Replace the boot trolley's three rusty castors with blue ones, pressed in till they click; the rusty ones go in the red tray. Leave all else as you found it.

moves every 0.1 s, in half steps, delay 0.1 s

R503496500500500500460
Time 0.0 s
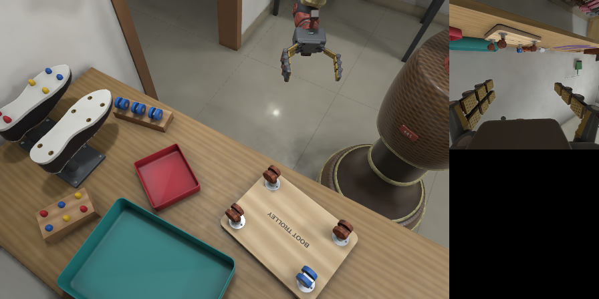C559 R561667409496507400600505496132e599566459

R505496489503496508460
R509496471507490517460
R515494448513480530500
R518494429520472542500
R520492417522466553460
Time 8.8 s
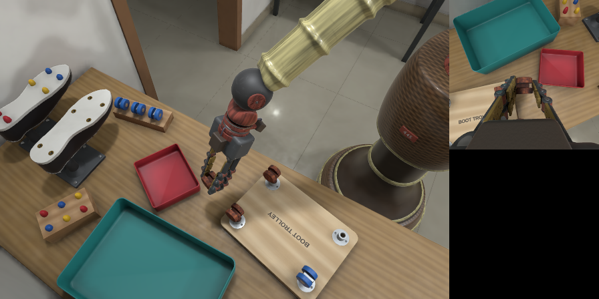C559 R483680340466591475443501582037e590564385

R396514534501512502500
R403520532501512502500
R410526529501510502500
R435530519501508502500
R464528511501506502500
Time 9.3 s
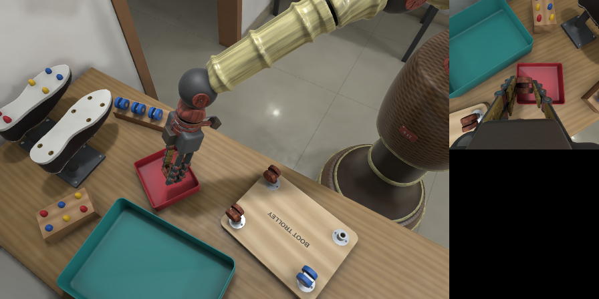C559 R456686348465592480451500587037e576589387

R490516502
hold
hold
hold
hold
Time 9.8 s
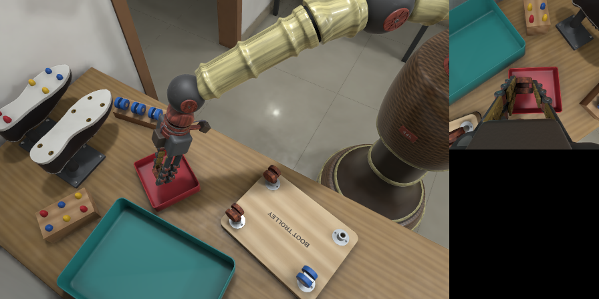C559 R453689349464591481452500588037e575592387

hold
hold
R507494495
hold
hold
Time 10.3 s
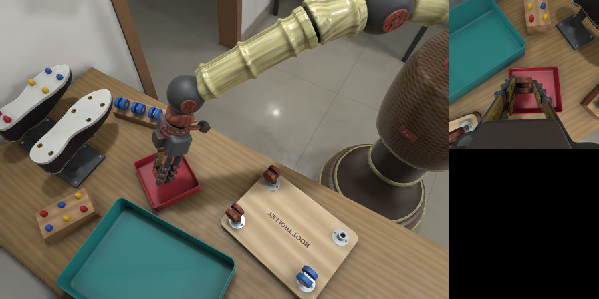C559 R453689349464592481452500588037e575592387

hold
R497496524
R491498550500502497500
R484510575
R482526576502502496500
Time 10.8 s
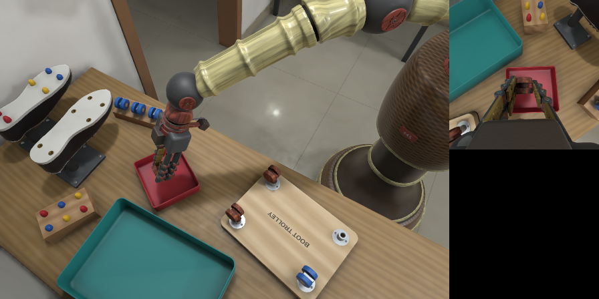C559 R451690355465592482453500588037e573595391

R489548554
R496556522
R505552504
R507536500
R506516501
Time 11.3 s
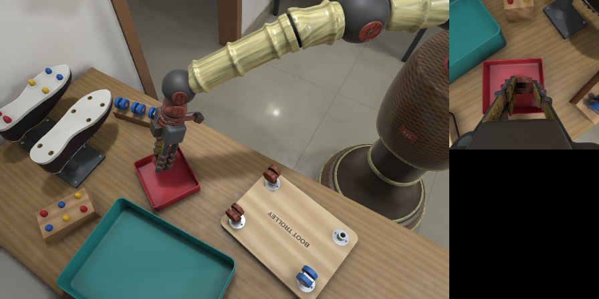C559 R449703364467593483454500589037e571605394

R506502501
hold
hold
hold
hold
R506494501
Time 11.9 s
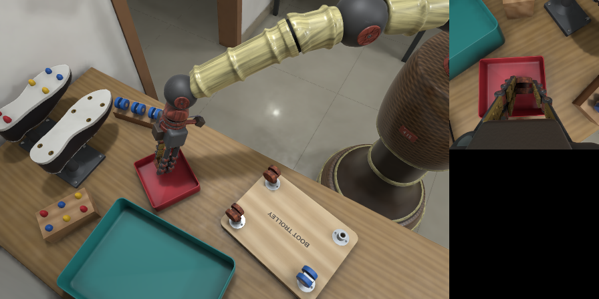C559 R449704364467593483454500589037e571606394

R508492501
hold
hold
R504496499
hold
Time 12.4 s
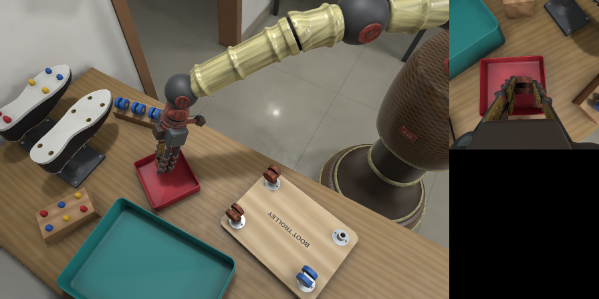C559 R449704364467593483454500589037e571605394

R504496499500500500519
hold
hold
hold
R506494501
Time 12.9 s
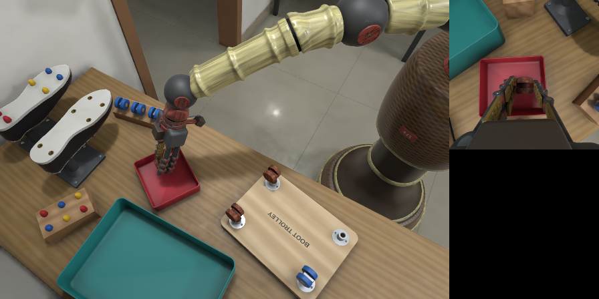C559 R449704364467593483454500589049e571606394

hold
hold
hold
R507484500
R510466503
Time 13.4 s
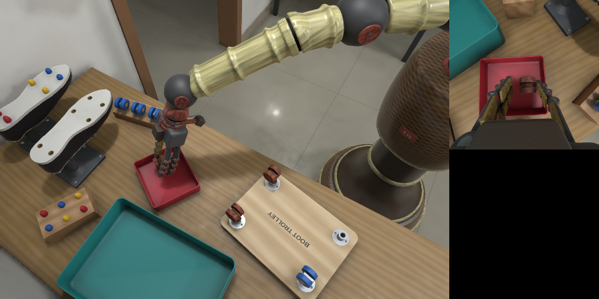C559 R449704364467593483454500589056e571605394

R513452501
R517452500500498500500
R531456488498494501500
R552458473497490502500
R575458460496488505500
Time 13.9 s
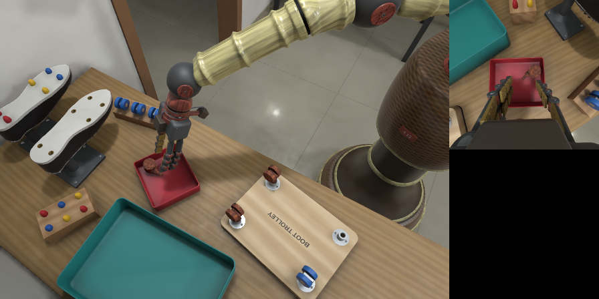C559 R453694363466592481451500587056e573594394

R589462450496488505500
R595466443496486505500
R593474442496486505500
R592478443495486503500
R593480442495484503500
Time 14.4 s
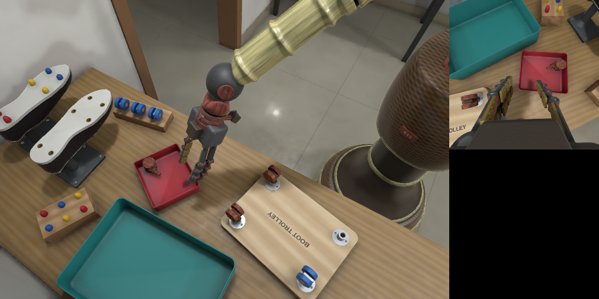C559 R478686348464589473441500581056e588566389

R593480442495484503500
R595482441496484505500
R592486440496486505500
R588494441495486503500
R572502449495488503500
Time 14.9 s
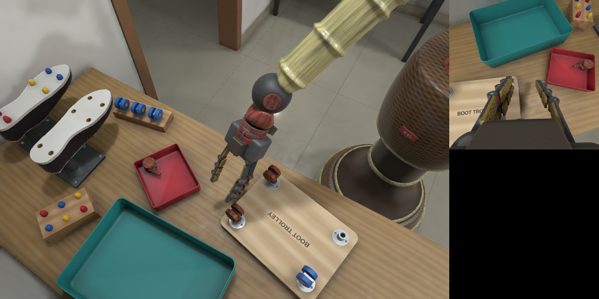C559 R499683334463587466432500573056e599556385

R548510464497490502500
R528510480
hold
R503500500
hold
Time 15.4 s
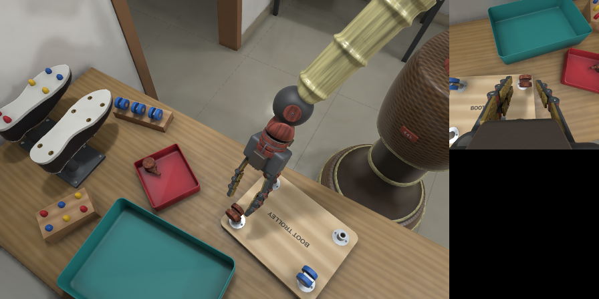C559 R508685327464585463428500569056e604555383

hold
hold
hold
R500496503
hold
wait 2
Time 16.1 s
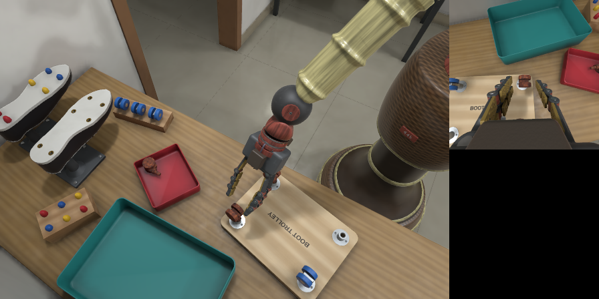C559 R507685327464586463428500569056e604555383

R496516498
R488534494
R486552490
R486550488
R493542490
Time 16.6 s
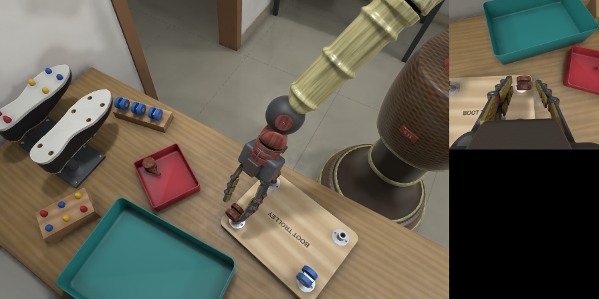C559 R504695325465586463428500569056e600563380

R495526493
R500510500
hold
R501496502498500501500
hold
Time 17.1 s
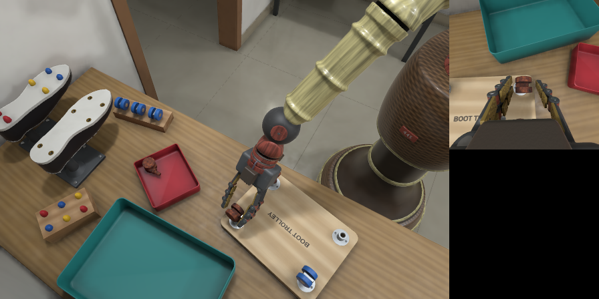C559 R503699324464585462428500569056e598566379

R503498500
R503496500500500500460
R504496502500500500460
R504496502500500500460
hold
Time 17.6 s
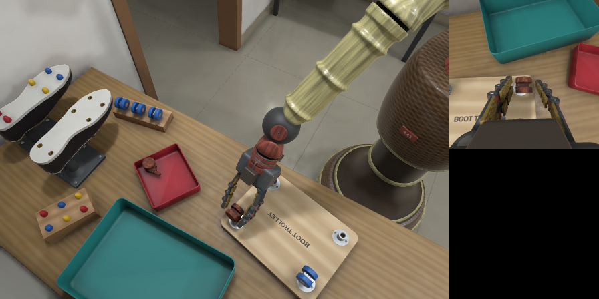C559 R504699324464585462428500569054e598567380

R503498500500500500460
R503498500500500500460
R503498500500500500461
hold
hold
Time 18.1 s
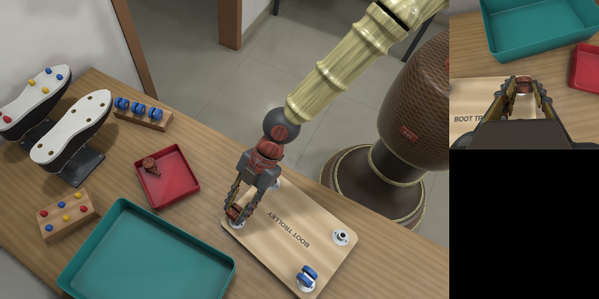C559 R504699324464585462428500569037e598567379

hold
hold
hold
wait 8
R503486500
R503430500
